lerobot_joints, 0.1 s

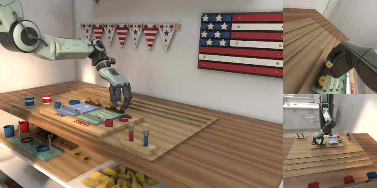R joints -30 19 68 -38 -91 96, 587 140 68, 0 -3 -100, 41 -91 2, 29, tips 19 32 148, 30 80 150, 8 80 149, -13 48 79. Torso joints 811. Base. Camera 192 -825 380, 45 86 -24, 89 -45 2
{"j1.pos": -29.7, "j2.pos": 18.7, "j3.pos": 67.8, "j4.pos": -38.1, "j5.pos": -91.1, "j6.pos": 96.2, "grip.pos": 25, "thumb_x.pos": 19.4, "thumb_y.pos": 32.3, "thumb_z.pos": 148.3, "index_x.pos": 30.5, "index_y.pos": 80.0, "index_z.pos": 150.0, "middle_x.pos": 8.2, "middle_y.pos": 80.2, "middle_z.pos": 149.4, "ring_x.pos": -13.3, "ring_y.pos": 48.1, "ring_z.pos": 78.8, "t1.pos": 811.0, "forward.pos": 0.0, "left.pos": 0.0, "turn_left.pos": 0.0}

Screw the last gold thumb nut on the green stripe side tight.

{"j1.pos": -28.5, "j2.pos": 11.4, "j3.pos": 78.2, "j4.pos": -37.5, "j5.pos": -80.0, "j6.pos": 78.0, "grip.pos": 25, "thumb_x.pos": 19.5, "thumb_y.pos": 31.8, "thumb_z.pos": 149.1, "index_x.pos": 30.5, "index_y.pos": 80.0, "index_z.pos": 150.0, "middle_x.pos": 8.2, "middle_y.pos": 80.3, "middle_z.pos": 149.4, "ring_x.pos": -13.3, "ring_y.pos": 48.0, "ring_z.pos": 79.1, "t1.pos": 811.0, "forward.pos": -0.2, "left.pos": 0.0, "turn_left.pos": 0.0}
